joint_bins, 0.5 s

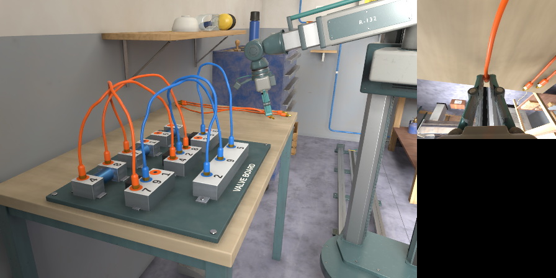R joints 77 74 37 37 -4 -88 -15, 141 -450 54, -13 22 -97, -87 -49 0, 12. Torso joints 698. Base. Camera 1192 42 355, -76 -55 -34, -59 81 0

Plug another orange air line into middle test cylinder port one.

116 131 122 122 149 189 106 0 128 128 128 128
